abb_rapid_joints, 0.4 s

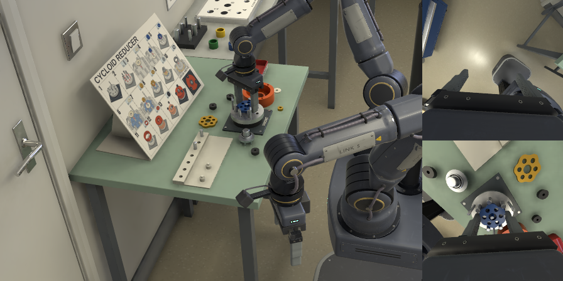R joints 7 29 19 97 -33 63 -32, 471 -193 64, 0 0 -100, 86 -51 0, 56. L joints 7 -21 -27 104 -26 84 -4, 202 461 200, 0 0 -100, 47 -88 0, 110. Torso joints 405. Base. Camera -10 1367 1186, 29 -74 -61, -95 -30 -9
T_ROB_R: MoveAbsJ [6.6,29.0,18.8,97.0,-32.6,63.3,-32.0], vmax, fine, tool0;
T_ROB_R: g_MoveTo 55.5;
T_ROB_L: MoveAbsJ [6.5,-21.4,-26.6,104.5,-26.1,83.9,-3.9], vmax, fine, tool0;
T_ROB_L: g_MoveTo 110.0;
Set_torso [405.0];
Set_base [0.0,0.0,0.0];

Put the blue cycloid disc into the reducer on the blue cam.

T_ROB_R: MoveAbsJ [7.0,29.1,18.8,97.1,-32.5,62.9,-32.4], vmax, fine, tool0;
T_ROB_R: g_MoveTo 45.7;
Set_base [0.1,0.0,0.0];
